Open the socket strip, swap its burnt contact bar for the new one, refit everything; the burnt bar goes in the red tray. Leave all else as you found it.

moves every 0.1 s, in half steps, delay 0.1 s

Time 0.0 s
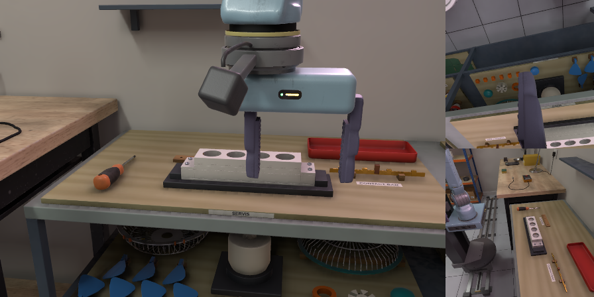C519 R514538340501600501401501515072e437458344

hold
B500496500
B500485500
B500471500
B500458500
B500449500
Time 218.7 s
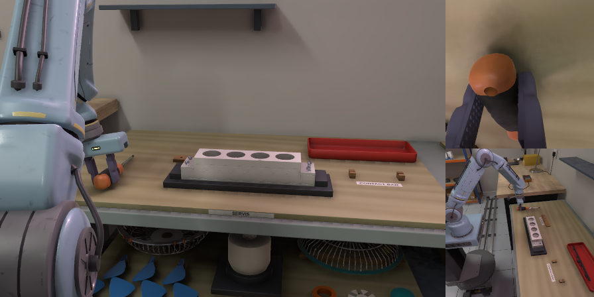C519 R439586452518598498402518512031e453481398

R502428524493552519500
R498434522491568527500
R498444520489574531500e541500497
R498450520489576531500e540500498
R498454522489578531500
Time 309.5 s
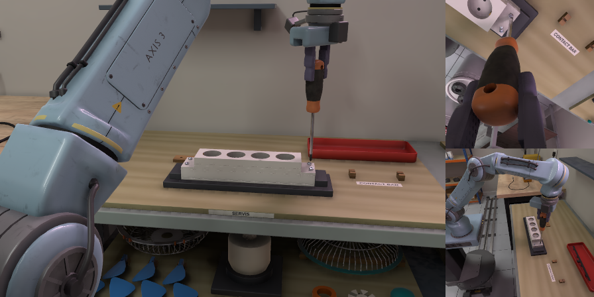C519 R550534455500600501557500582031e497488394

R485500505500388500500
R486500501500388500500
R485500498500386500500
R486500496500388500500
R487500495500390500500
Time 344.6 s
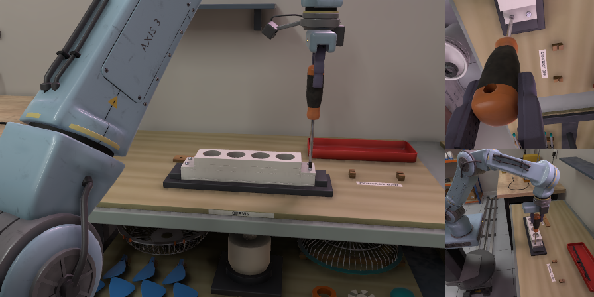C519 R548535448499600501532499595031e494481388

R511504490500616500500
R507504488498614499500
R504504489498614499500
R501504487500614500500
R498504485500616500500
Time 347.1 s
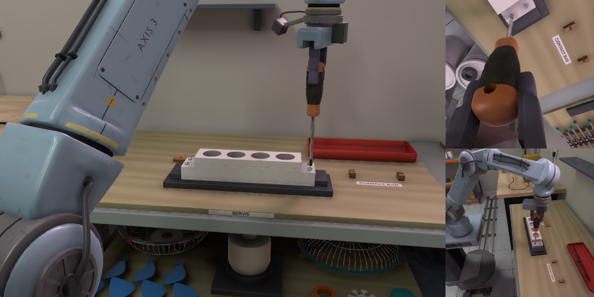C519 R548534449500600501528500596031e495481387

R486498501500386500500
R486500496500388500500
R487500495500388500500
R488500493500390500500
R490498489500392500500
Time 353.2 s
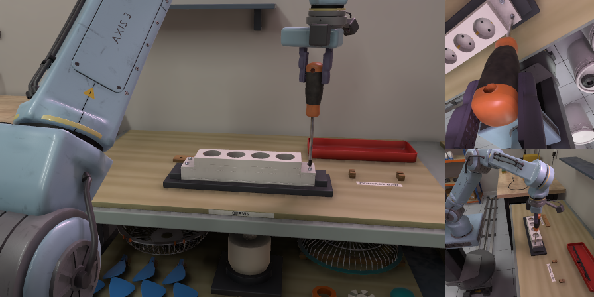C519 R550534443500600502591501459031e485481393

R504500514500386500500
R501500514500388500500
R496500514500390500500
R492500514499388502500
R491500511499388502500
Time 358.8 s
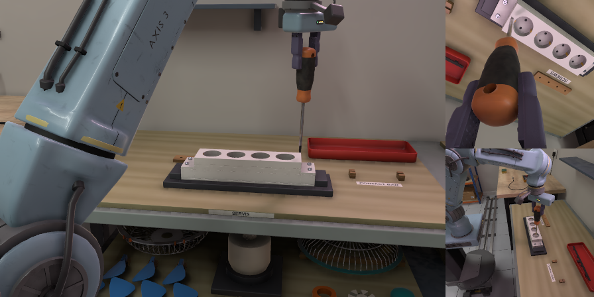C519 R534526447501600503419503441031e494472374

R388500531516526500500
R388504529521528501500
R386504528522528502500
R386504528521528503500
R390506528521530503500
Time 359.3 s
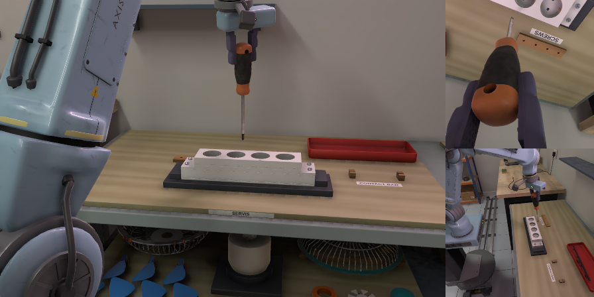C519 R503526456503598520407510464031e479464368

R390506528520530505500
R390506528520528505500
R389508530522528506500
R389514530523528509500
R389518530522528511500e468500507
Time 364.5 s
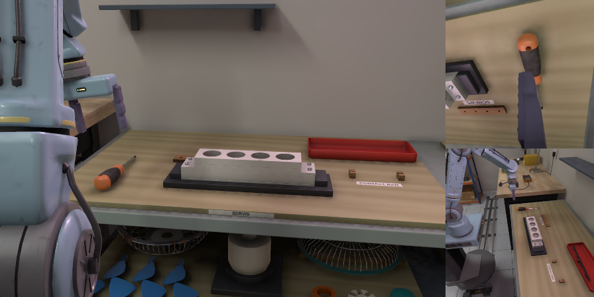C519 R439556439514599499402514515072e456465373

done
